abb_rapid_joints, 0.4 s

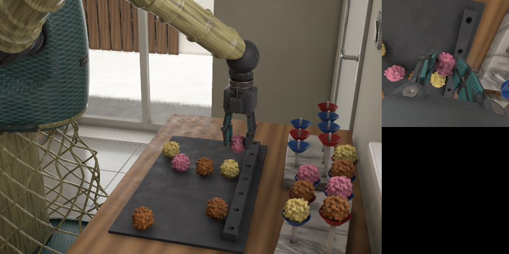R joints 128 35 35 105 -63 -55 -34, 736 -223 86, 0 1 -100, 99 -15 0, 47. Torso joints 603. Base. Camera 841 -1386 627, -18 90 -40, 98 20 0
MoveAbsJ [127.8,34.6,34.9,105.4,-63.3,-55.0,-34.4], vmax, fine, tool0;
g_MoveTo 46.7;
Set_torso [603.3];
Set_base [0.0,0.0,0.0];

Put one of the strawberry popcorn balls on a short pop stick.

MoveAbsJ [127.9,30.0,36.0,99.3,-57.4,-57.0,-20.9], vmax, fine, tool0;
g_MoveTo 45.0;
